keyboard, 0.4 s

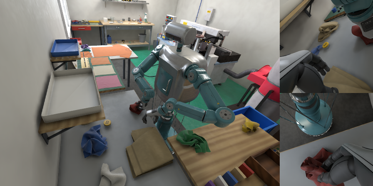R 42 793 889, -64 54 55, 41 84 -35, 5, tips 14 33 126, 22 51 126, 3 54 125. L 128 717 634, 0 100 0, 99 0 -12, 45, tips 15 -17 124, 21 -77 126, 4 -77 125. Base. Camera 860, 4 59 80, 100 -7 0

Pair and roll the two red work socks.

R> d12 f15 s10 i4 q1 j5 x5 middle 0 -1 0 L> x1
